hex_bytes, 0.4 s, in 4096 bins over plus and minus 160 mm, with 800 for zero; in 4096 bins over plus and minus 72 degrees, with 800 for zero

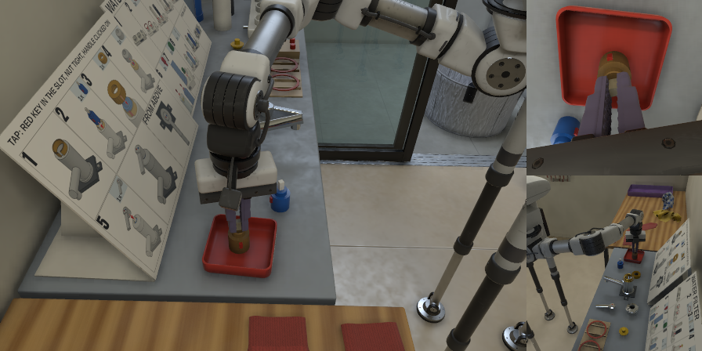R -36 512 474, 0 100 0, -98 0 -21, 8. Camera 575, 1 66 75, 100 -1 0

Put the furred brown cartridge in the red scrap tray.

7FF8027F5806801800BE8
